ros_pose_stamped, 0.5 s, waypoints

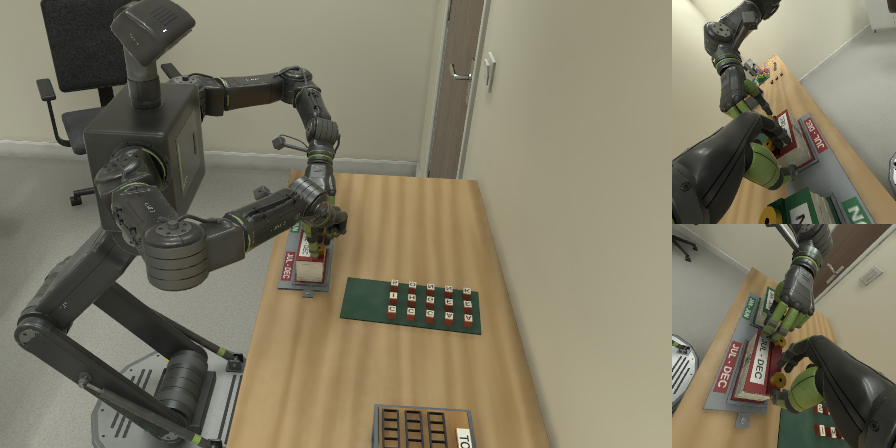R 402 -132 95, 2 7 -100, 29 96 7, 34, tips 15 22 125, 24 71 125, 6 71 125, -10 40 66, -21 39 59. L 374 -20 76, 0 -28 -96, -1 96 -28, 34, tips 15 -23 124, 23 -71 126, 6 -72 126, -10 -40 66, -21 -39 59. Base. Camera 469 -1238 880, -2 84 -55, 100 5 3
right_pose: {position: {x: 0.4023, y: -0.1324, z: 0.0948}, orientation: {x: 0.146, y: 0.989, z: 0.036, w: 0.003}}
right_gripper: {position: 0.0336}
right_thumb: {thumb_x: 0.0147, thumb_y: 0.0225, thumb_z: 0.1247}
right_index: {index_x: 0.0240, index_y: 0.0712, index_z: 0.1255}
right_middle: {middle_x: 0.0064, middle_y: 0.0710, middle_z: 0.1252}
right_ring: {ring_x: -0.0096, ring_y: 0.0398, ring_z: 0.0655}
right_little: {little_x: -0.0209, little_y: 0.0387, little_z: 0.0592}
left_pose: {position: {x: 0.3735, y: -0.0198, z: 0.0763}, orientation: {x: -0.005, y: 0.990, z: -0.139, w: 0.001}}
left_gripper: {position: 0.0339}
left_thumb: {thumb_x: 0.0154, thumb_y: -0.0228, thumb_z: 0.1245}
left_index: {index_x: 0.0234, index_y: -0.0709, index_z: 0.1255}
left_middle: {middle_x: 0.0061, middle_y: -0.0725, middle_z: 0.1263}
left_ring: {ring_x: -0.0102, ring_y: -0.0403, ring_z: 0.0657}
left_little: {little_x: -0.0212, little_y: -0.0393, little_z: 0.0595}
base: {forward: 0.0000, left: 0.0000, turn_left: 0.000}

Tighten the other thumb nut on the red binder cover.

right_pose: {position: {x: 0.4020, y: -0.1310, z: 0.0923}, orientation: {x: -0.325, y: 0.945, z: 0.035, w: -0.013}}
right_gripper: {position: 0.0337}
right_thumb: {thumb_x: 0.0149, thumb_y: 0.0225, thumb_z: 0.1247}
right_index: {index_x: 0.0236, index_y: 0.0711, index_z: 0.1247}
right_middle: {middle_x: 0.0065, middle_y: 0.0710, middle_z: 0.1257}
right_ring: {ring_x: -0.0096, ring_y: 0.0398, ring_z: 0.0658}
right_little: {little_x: -0.0206, little_y: 0.0388, little_z: 0.0592}
left_pose: {position: {x: 0.3732, y: -0.0204, z: 0.0681}, orientation: {x: -0.006, y: 0.992, z: -0.127, w: -0.004}}
left_gripper: {position: 0.0374}
left_thumb: {thumb_x: 0.0156, thumb_y: -0.0231, thumb_z: 0.1249}
left_index: {index_x: 0.0241, index_y: -0.0704, index_z: 0.1254}
left_middle: {middle_x: 0.0071, middle_y: -0.0774, middle_z: 0.1279}
left_little: {little_x: -0.0210, little_y: -0.0394, little_z: 0.0591}
